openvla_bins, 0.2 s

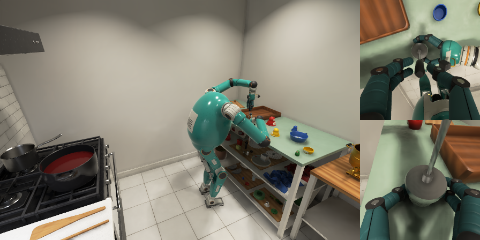R 698 28 1776, -8 15 99, 96 -24 11, 54, tips 0 -28 145, 12 48 147, -12 39 147. L 702 -120 1712, 3 91 40, 0 41 -91, 25, tips 0 22 145, 12 -21 147, -12 -21 147. Base. Camera 795, -4 -91 -40

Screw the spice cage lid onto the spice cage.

128 128 128 128 128 128 79 128 128 128 128 128 128 128 128 128 128 128 129 125 54 95 51 128 128 128 128 128 128 128 128 128 128 128 128
